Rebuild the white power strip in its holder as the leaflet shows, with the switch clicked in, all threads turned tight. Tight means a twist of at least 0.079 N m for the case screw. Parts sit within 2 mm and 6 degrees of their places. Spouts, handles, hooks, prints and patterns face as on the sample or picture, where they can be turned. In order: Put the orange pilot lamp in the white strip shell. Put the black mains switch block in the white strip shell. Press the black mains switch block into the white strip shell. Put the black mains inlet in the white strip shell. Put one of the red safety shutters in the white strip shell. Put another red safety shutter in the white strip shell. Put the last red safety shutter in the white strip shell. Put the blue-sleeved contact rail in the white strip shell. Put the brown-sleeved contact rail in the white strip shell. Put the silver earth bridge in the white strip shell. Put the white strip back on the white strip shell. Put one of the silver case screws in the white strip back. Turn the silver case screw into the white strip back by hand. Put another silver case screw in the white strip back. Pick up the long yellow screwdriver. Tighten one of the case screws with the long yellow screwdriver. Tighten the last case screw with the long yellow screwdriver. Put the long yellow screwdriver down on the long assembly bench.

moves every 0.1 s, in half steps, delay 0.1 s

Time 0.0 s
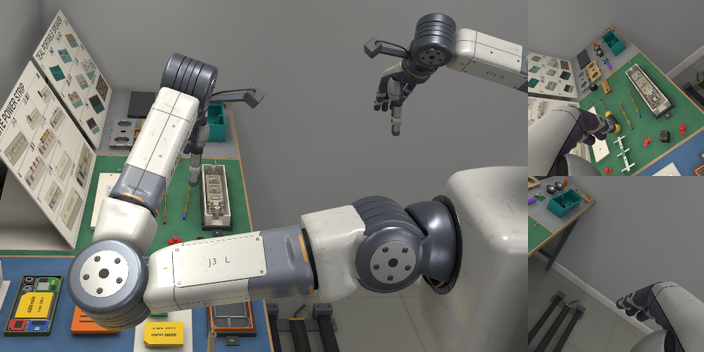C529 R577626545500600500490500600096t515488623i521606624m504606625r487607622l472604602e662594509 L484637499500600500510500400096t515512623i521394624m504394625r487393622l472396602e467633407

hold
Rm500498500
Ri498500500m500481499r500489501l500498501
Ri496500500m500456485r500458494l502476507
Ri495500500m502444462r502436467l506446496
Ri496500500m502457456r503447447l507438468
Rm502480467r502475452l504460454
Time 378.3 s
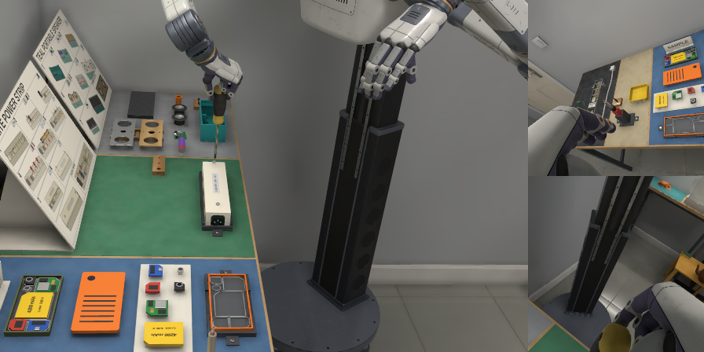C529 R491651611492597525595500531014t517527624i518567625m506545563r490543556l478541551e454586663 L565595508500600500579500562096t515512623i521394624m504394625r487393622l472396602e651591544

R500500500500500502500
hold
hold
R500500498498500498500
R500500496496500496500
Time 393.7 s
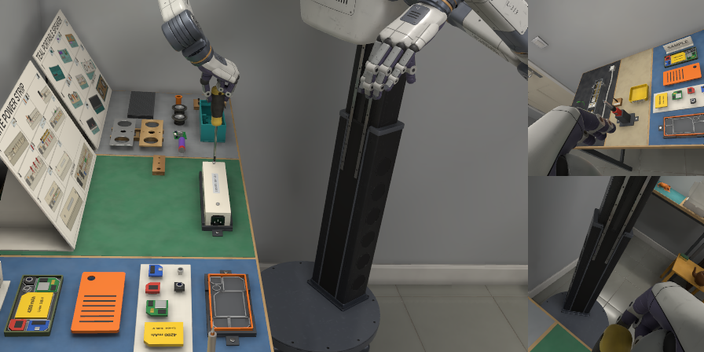C529 R489654614495597522595498531014t516526624i515567625m506545563r490543556l478541551e452589669 L565595508500600500579500562096t515512623i521394624m504394625r487393622l472396602e651591544

R500504500500546500500
R500504502500574500500
R498504502500596500500e479504595
R498504502500610500500
R498504502500618500500e486494618
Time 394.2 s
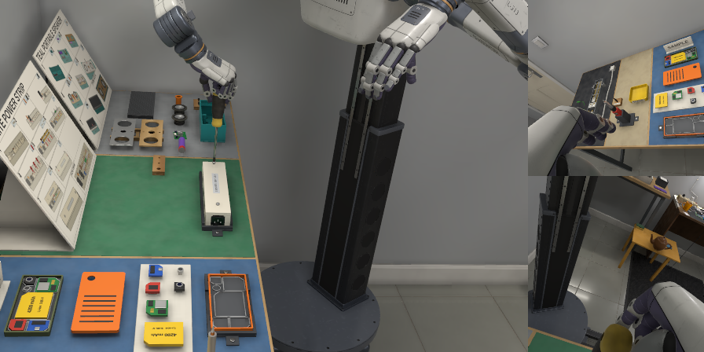C529 R490654614506597522598499478014t516526624i515567625m506545563r490543556l478541551e448589686 L566595508500600500579500562096t515512623i521394624m504394625r487393622l472396602e651591544

R500504502498622500500e492484618
R500504500498616500500e493464599
R500504500498598498500
R500504500498578498500
R500504500500570500500e500472530
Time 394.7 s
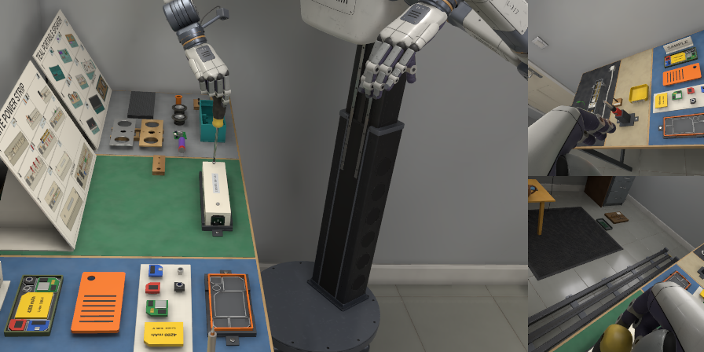C529 R490654614519598510550499413014t515526624i515567625m506545563r490543556l478541551e446584704 L566595509500600500579500562096t515512623i521394624m504394625r487393622l472396602e651591544

R502504500500566500500
R502504500500566500500
R502504500500568500500
R498504500500572500500
R498506500500584500500
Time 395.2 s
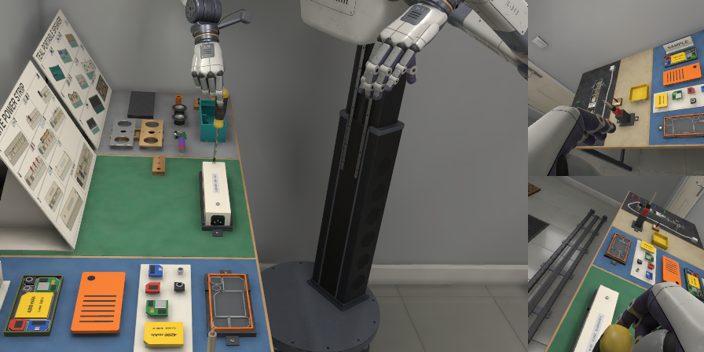C529 R491654613522598497490499400014t515526624i515567625m506545563r490543556l478541551e448588712 L566595508500600500579500562096t515512623i521394624m504394625r487393622l472396602e651591544

R498504500498600502500e520584482
R500504498498614502500
R498504496498620502500e526596412
R498504496500612500500
R498504498500598502500e536576397
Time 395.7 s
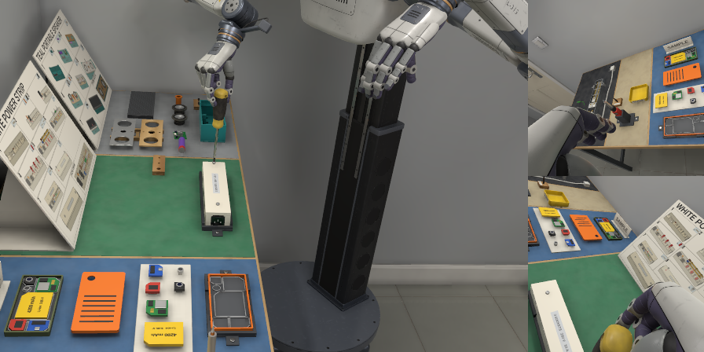C529 R490654613514597482425499434014t515526624i515567625m506545563r490543556l478541551e452604705 L566594509500600500579500562096t515512623i521394624m504394625r487393622l472396602e651591544

R500504500500574502500
R500502502500550502500
R498502502502528500500
hold
hold
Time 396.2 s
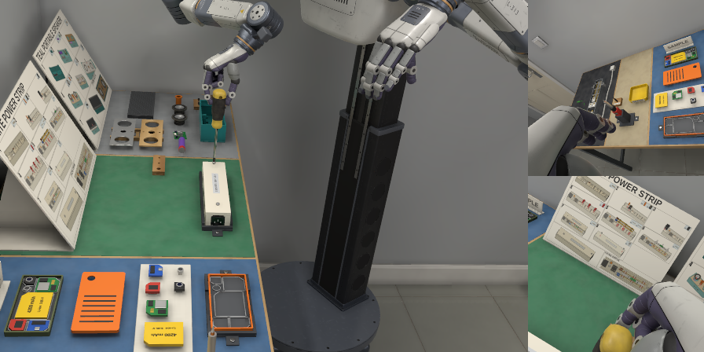C529 R490654612502597477401499485014t515526624i515567625m506545563r490543556l478541551e459617688 L566595508500600500579500562096t515512623i521394624m504394625r487393622l472396602e651591544

hold
R500498498
R500492500500498502500
R500486500500488502500
R500484500500474500500e480470520
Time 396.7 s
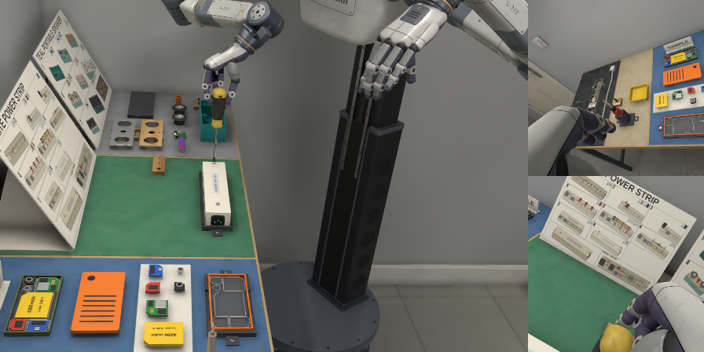C529 R490653612502597478401498483014t515526624i515567625m506545563r490543556l478541551e458616688 L565595508500600500579500562096t515512623i521394624m504394625r487393622l472396602e651591544

R500490500500448500500e470452552
R498496498500422500500e463436583
R500500500500398498500
R500498500500384498500e470412608
R500498500498386498500
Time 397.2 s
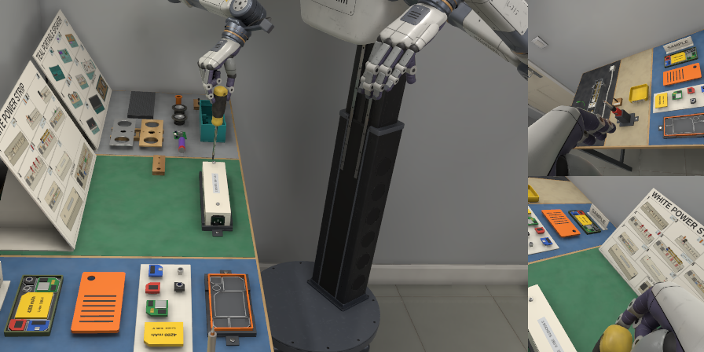C529 R490652612514598483425499433014t515526624i515567625m506545563r490543556l478541551e452606701 L565595508500600500579500562096t515512623i521394624m504394625r487393622l472396602e651591544

R498498496498392498500
R499498494498404496500e482418518
R499496494498418496500e481416488
R497496494498430498500
R498498496500434498500
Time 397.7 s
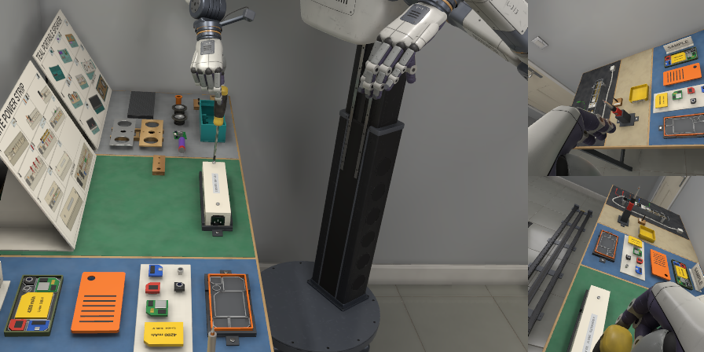C529 R491652612523597500502499400014t515526624i515567625m506545563r490543556l478541551e447583710 L565595508500600500579500562096t515512623i521394624m504394625r487393622l472396602e651591544

R498498496500434498500
R499498494500432500500e498514466
R501500494500430498500e503552473
R504500496500426498500e508566461
R502500496500408498500
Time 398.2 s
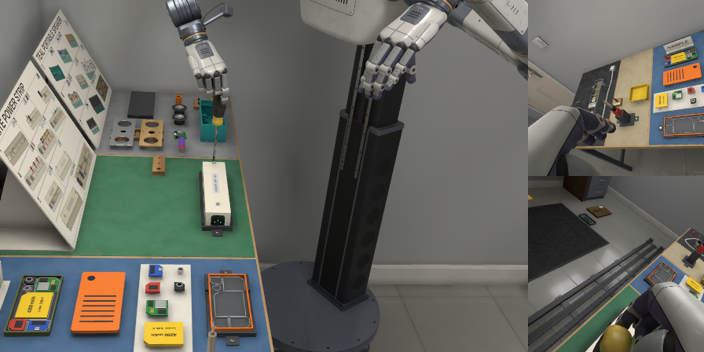C529 R490652612521597511550499413014t515526624i515567625m506545563r490543556l478541551e446583703 L566595508500600500579500562096t515512623i521394624m504394625r487393622l472396602e651591544

R503500494500388500500
R505500491500376500500
R507498491502378500500e521502369
R507498493502388500500e526494378
R506498497502404502500e528488394
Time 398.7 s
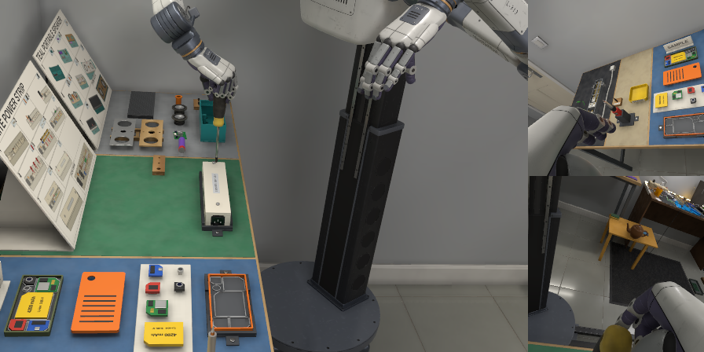C529 R491651610503597524600498496014t515526624i515567625m506545563r490543556l478541551e450591674 L565595508500600500579500562096t515512623i521394624m504394625r487393622l472396602e651591543

R504500500502430502500e522480427
R500500500500456502500
R498500502500478500500
hold
hold
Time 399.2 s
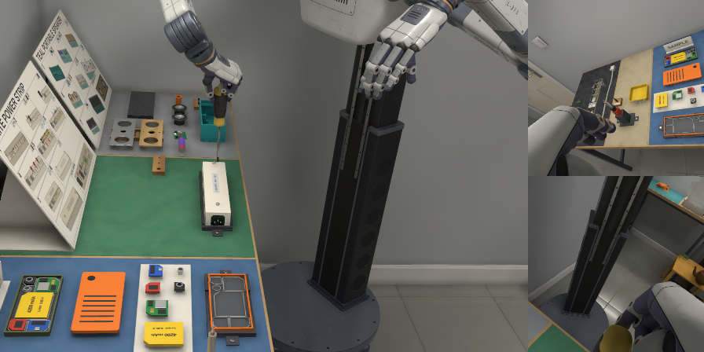C529 R491651611494597524595498532014t515526624i515567625m506545563r490543556l478541551e454588664 L565595508500600500579500562096t515512623i521394624m504394625r487393622l472396602e651591544

hold
hold
R498500502
R495502507
R491502513
R490502517
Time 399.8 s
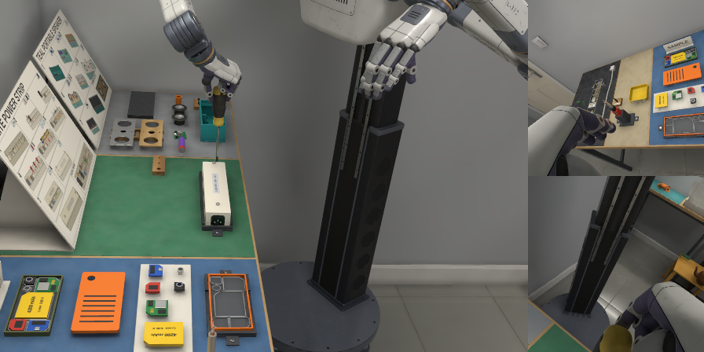C529 R490652611494597524595498532014t515526624i515567625m506545563r490543556l478541551e453588664 L566595508500600500579500562096t515512623i521394624m504394625r487393622l472396602e651591544

R491504513
R495506507
R500510502
R500512500500504502500
R500512500500514500500
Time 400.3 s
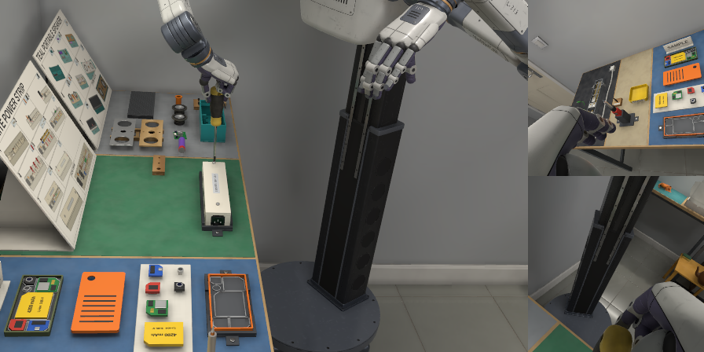C529 R489654613494597524595499531014t515526624i515567625m506545563r490543556l478541551e453589667 L566595508500600500579500562096t515512623i521394624m504394625r487393622l472396602e651591544

R498506500500530500500
R498506504500556500500e484504550
R496506504500582500500
R496504504500604500500e475500610
R496504504500616500500
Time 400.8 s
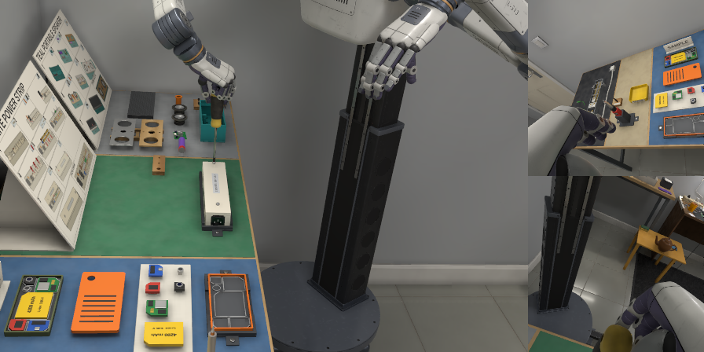C529 R489654614503597525600499490014t515526624i515567625m506545563r490543556l478541551e450590675 L566595508500600500579500562096t515512623i521394624m504394625r487393622l472396602e651591544

R499504506500626500500e485492631
R499504506500624500500
R501504506498606498500e495466597
R500504504498586498500
R500504502498572500500
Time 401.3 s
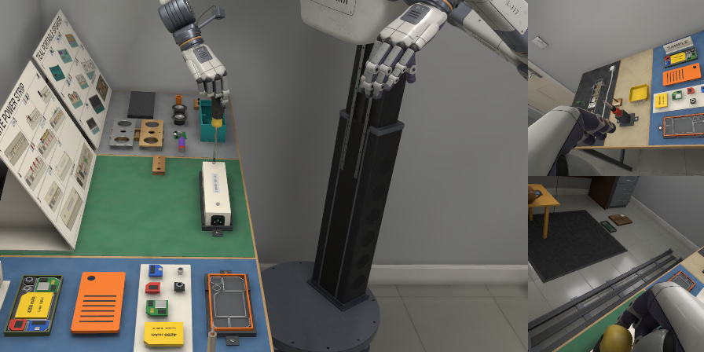C529 R490654614523597510546499411014t515526624i515567625m506545563r490543556l478541551e446584705 L566594509500600500579500562096t515512623i521394624m504394625r487393622l472396602e651591544

R500504500500568500500e500468530
R502504502500564500500
R504504504500562500500
R504504504500564500500
R502504502500572500500
